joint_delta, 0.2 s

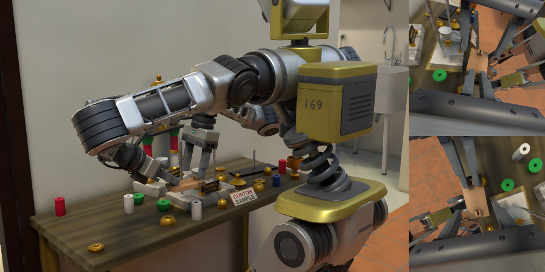R joints 52 -4 -74 106 51 -101 13, 280 134 147, 3 24 -97, 99 -14 0, 68. L joints 20 80 -48 116 128 -56 -92, 289 200 134, -11 -81 -57, -99 13 0, 12. Torso joints 366. Base. Camera -617 893 532, 72 -65 -24, -67 -74 -1

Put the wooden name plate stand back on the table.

R500499499497502501497500 L499499500499500500499488 T501 B500500500
